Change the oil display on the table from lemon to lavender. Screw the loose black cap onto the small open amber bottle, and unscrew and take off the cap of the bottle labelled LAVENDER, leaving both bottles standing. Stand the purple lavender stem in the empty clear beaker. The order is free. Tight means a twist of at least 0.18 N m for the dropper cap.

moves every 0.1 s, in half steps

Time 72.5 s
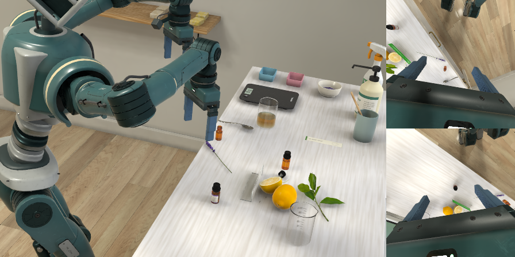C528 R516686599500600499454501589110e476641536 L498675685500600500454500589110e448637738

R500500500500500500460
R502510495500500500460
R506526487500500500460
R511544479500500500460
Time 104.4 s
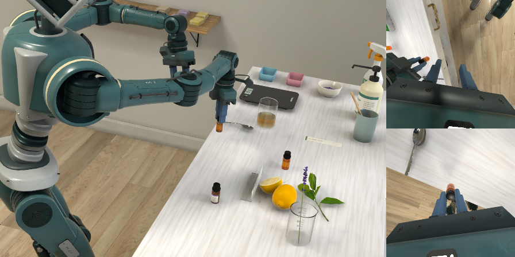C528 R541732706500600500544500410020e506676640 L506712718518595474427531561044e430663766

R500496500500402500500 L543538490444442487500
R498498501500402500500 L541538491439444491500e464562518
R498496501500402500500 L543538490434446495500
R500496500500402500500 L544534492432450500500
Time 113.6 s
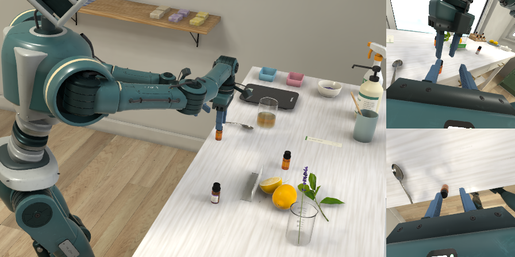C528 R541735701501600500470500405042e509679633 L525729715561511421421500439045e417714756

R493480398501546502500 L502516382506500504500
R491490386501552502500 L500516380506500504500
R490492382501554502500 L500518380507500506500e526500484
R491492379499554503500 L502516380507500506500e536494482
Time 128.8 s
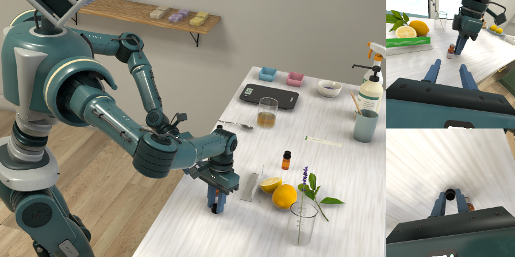C528 R533749598500600500431500573029e490674540 L519736630558531425421500439047e458682730

hold
hold
R500498500
R500484500
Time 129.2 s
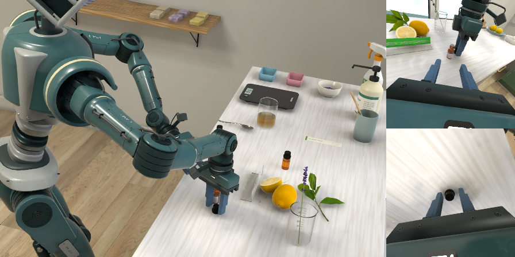C528 R533748598500600500431500573038e490674540 L519736630558531425421500439047e458682730

R500464500
R500436500
R500412500
R502402499
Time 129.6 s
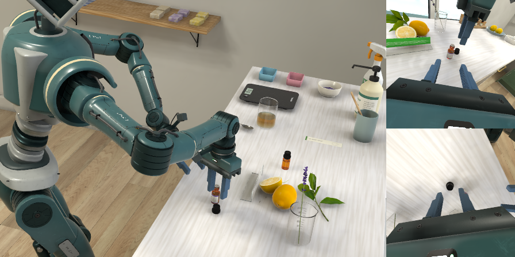C528 R533733598500600500431500573038e488672539 L519736630558531424421500439047e458682730

R502404499
R500428500
R500454500
R500478500
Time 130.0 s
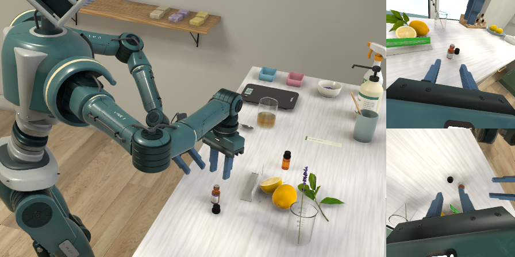C528 R533719598500600500431500573038e488670538 L519736630558531425421500439047e458682730

hold
hold
hold
hold
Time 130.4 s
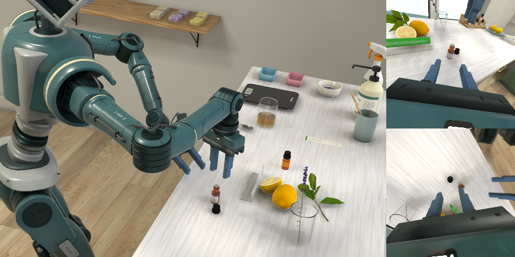C528 R533719598500600500431500573038e488670539 L519736630558531425421500439047e458682730

hold
hold
hold
hold
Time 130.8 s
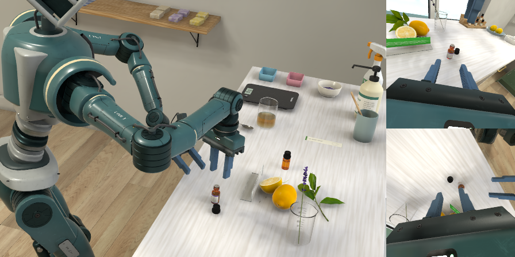C528 R533719598500600500431500573038e488670539 L519736630558531425421500439047e458682730

hold
hold
hold
hold
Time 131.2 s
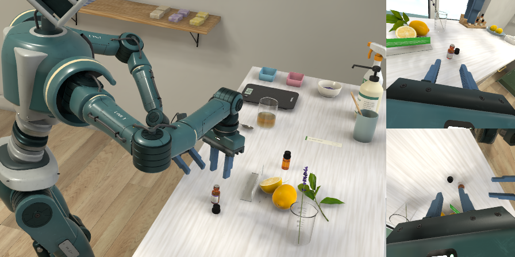C528 R533719598500600500431500573038e488670539 L519736630558531425421500439047e458682730

hold
hold
hold
hold
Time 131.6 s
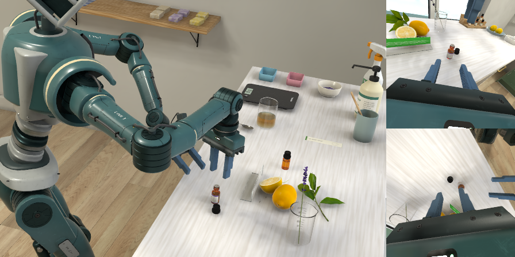C528 R533719598500600500431500573038e488670539 L519736630558531425421500439047e458682730

done
